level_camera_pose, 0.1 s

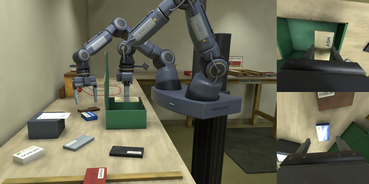R -256 264 1047, 14 97 -21, 83 0 55, 85. L -51 226 962, 0 100 0, 9 0 -100, 54. Base. Camera 351, 0 20 98, 100 -1 0
R436566512514597479583500555085 L487556491500600500509500400054 B500500500

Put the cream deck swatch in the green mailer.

R436566511 L487563491500600500509500400046
